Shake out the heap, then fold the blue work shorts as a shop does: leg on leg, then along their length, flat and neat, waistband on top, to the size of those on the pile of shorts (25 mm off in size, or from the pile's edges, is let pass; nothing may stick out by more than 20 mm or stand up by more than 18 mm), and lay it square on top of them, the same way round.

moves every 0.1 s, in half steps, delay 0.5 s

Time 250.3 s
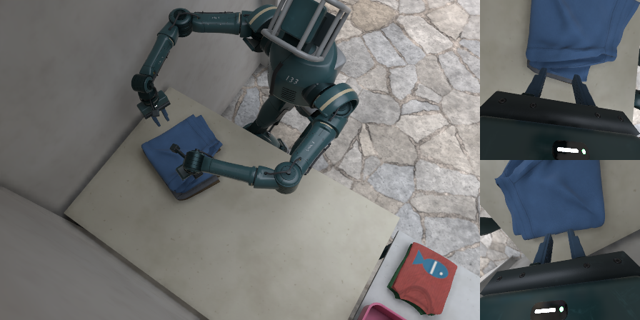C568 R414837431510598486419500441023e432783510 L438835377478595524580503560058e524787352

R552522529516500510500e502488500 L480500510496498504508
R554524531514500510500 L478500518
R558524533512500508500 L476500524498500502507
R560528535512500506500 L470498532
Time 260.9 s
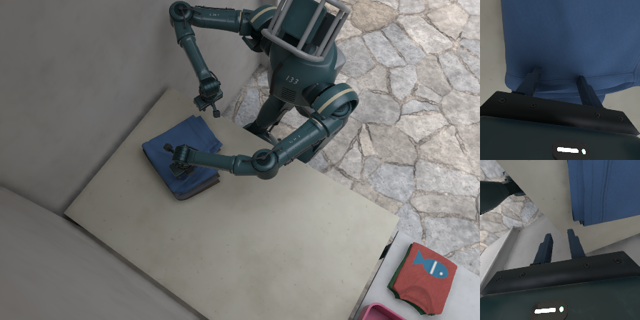C568 R451850455485597520419500441029e433779511 L431864387491599512581501559069e510799367

hold
hold
hold
L502502498
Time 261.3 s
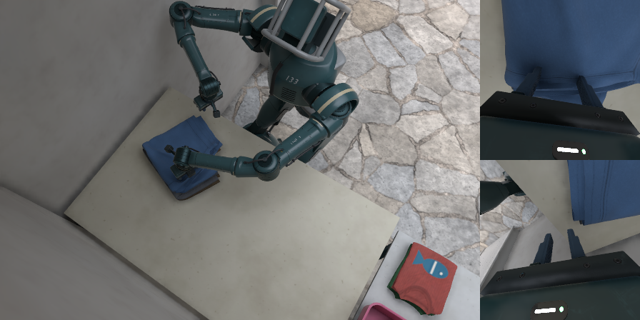C568 R451850455485597520419500441029e433779511 L432864386491599512581500559069e510799366

L504502494
L504502492
L504502492
L504502494
L504502494
L504502496
hold
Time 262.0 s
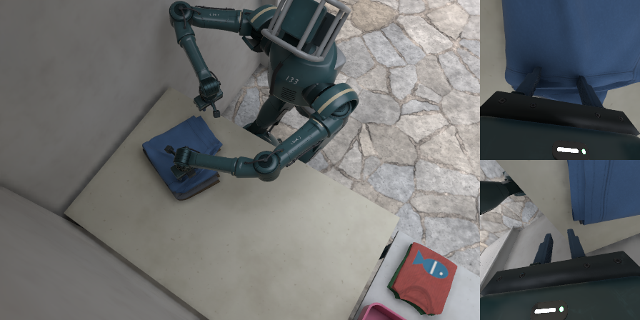C568 R451850455485597520419500441029e433779511 L432864385491599512581501559069e511798365

hold
hold
L500490498500500498504
L500478496500500498512
